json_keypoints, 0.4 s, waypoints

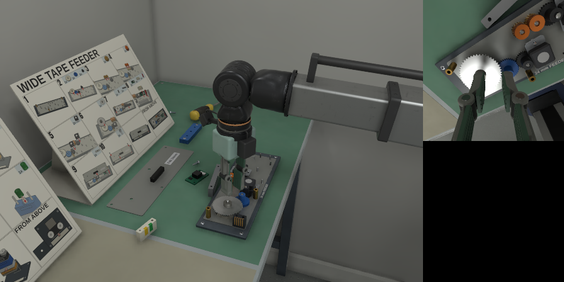R 773 27 67, 0 0 -100, -50 -86 0, 21. Base. Camera 578 673 561, 30 -81 -50, -94 -35 0
{"arm": {"points": [773.3, 26.8, 186.7, 783.2, 44.5, 66.7, 762.3, 8.6, 66.8]}, "base": [0.0, 0.0, 0.000]}

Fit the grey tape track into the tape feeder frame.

{"arm": {"points": [815.9, -31.8, 186.9, 834.7, -20.8, 66.8, 795.7, -42.2, 67.0]}}
